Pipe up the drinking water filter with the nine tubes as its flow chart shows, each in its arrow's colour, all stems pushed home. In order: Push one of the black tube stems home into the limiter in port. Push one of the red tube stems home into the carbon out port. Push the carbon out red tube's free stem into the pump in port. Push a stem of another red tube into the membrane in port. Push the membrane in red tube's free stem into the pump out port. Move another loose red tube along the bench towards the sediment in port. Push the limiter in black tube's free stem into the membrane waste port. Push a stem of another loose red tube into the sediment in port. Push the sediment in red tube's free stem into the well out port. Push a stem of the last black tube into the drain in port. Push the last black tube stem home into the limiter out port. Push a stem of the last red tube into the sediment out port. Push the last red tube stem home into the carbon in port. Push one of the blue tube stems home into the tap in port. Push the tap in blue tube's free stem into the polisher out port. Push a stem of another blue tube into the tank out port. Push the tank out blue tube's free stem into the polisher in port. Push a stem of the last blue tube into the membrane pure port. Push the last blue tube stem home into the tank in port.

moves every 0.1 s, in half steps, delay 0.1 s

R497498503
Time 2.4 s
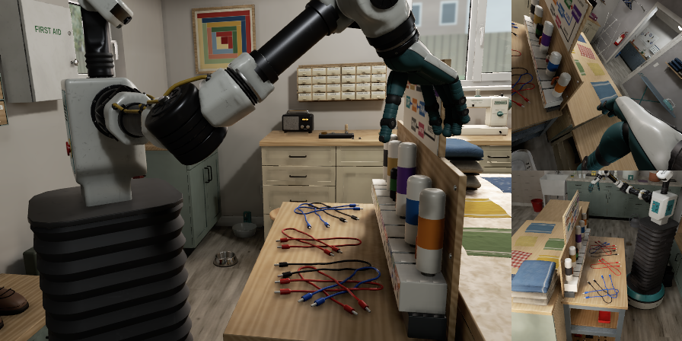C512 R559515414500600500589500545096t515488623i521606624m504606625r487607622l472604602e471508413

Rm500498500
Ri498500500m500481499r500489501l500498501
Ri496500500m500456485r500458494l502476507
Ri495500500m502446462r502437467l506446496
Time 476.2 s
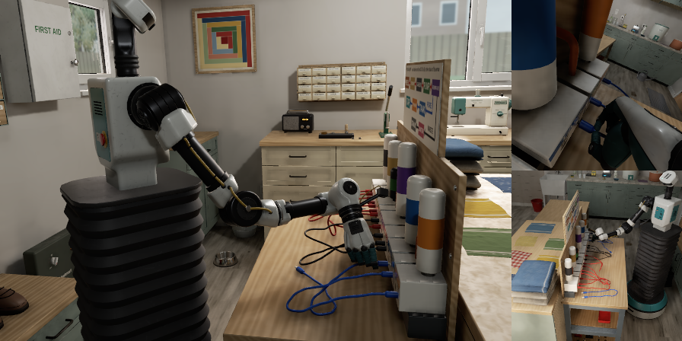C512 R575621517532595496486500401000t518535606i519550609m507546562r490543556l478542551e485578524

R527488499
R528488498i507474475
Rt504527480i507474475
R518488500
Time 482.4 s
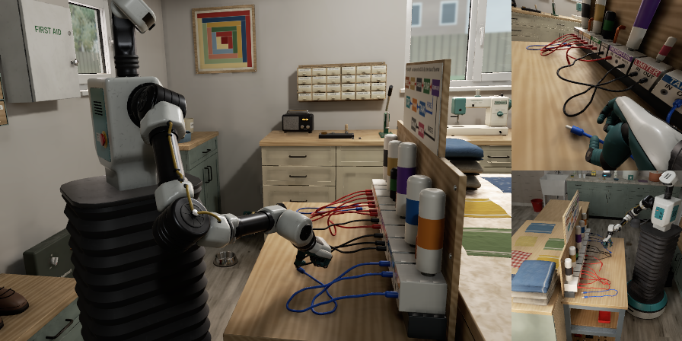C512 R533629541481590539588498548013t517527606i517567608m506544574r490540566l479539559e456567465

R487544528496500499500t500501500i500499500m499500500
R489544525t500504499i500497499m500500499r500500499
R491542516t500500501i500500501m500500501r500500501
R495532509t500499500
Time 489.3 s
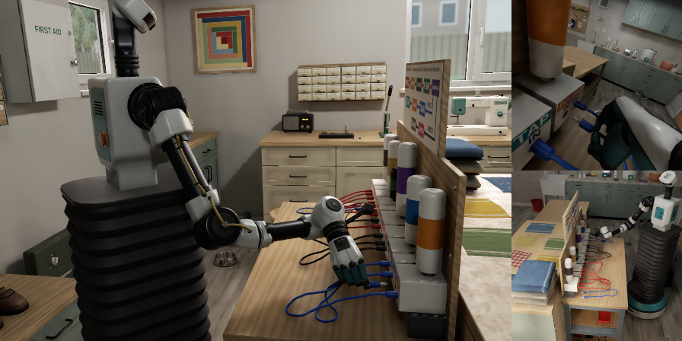C512 R561621487533591477490479403000t518535606i520550608m507545562r489543556l478542550e471582498

hold
hold
hold
R503496500502500507500
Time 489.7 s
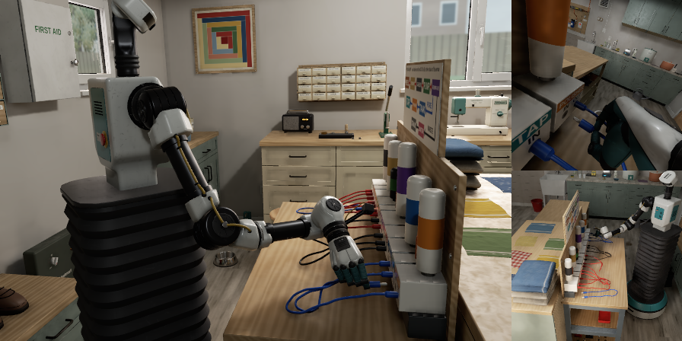C512 R561621487533591477490479403000t518535606i520550608m507545562r489543556l478542550e471582498

R508494499502500513500
R515494497503500515500
R520496496502500513500
R520496496
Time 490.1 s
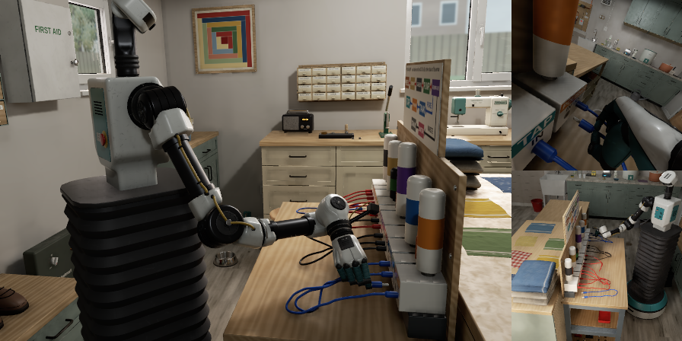C512 R562621487527594478491480403000t518535606i520550608m507545562r489543556l478542550e474581500

R515496497
R511496499
R511494499
R508496499
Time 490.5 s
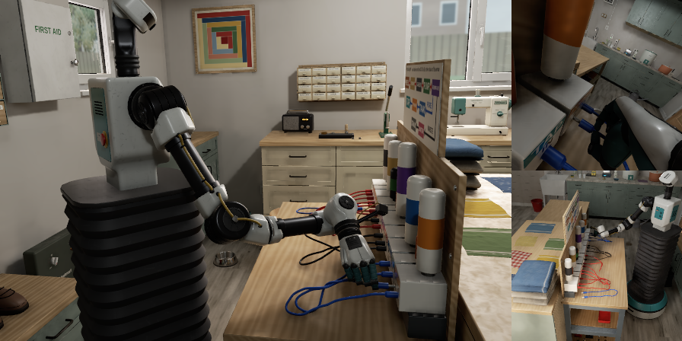C512 R566621486524595479492480402000t518535606i520550608m507545562r489543556l478542550e478580501

R507498498498498499500
R510496501500498494500t502517490i504483486
R516494500499498492500t502520488i504481484
R520494501499498492500t502523486i505479482
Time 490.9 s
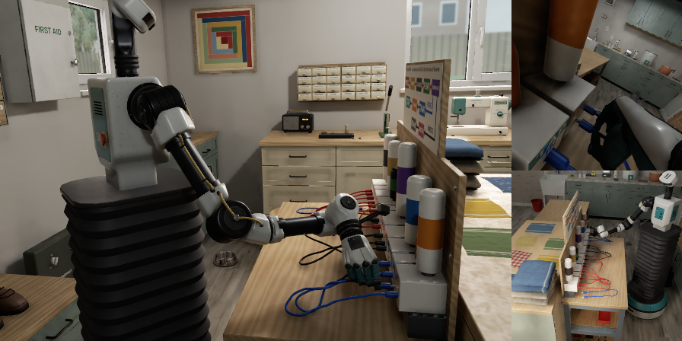C512 R567621486525594478492480402000t518535606i519550608m507545562r489543556l478542550e478580502

R521494500498498493500t503525483i506477479
R521492503t504527481i507476476
R524488502t504528480i507475475
R527488502
